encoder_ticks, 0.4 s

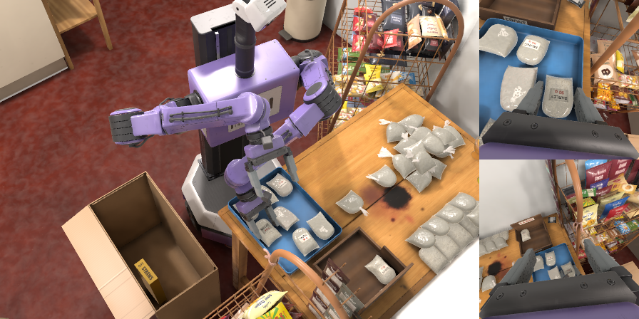R joints 151 43 74 111 67 95 38, 494 -131 1097, 74 0 -67, -1 -100 0, 94. L joints 123 -18 64 87 58 89 91, 481 -136 794, 68 15 -72, 21 -98 0, 61. Torso joints 545. Base. Camera 988 -496 2178, -47 24 -85, 45 90 1
3761,2532,2887,3312,2812,3134,2483,94,3448,1841,2773,3040,2702,3062,3084,61,545,0,0,2048

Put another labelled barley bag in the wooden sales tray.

3761,2532,2886,3312,2812,3134,2483,94,3443,1840,2769,3039,2699,3059,3088,37,545,0,0,2048
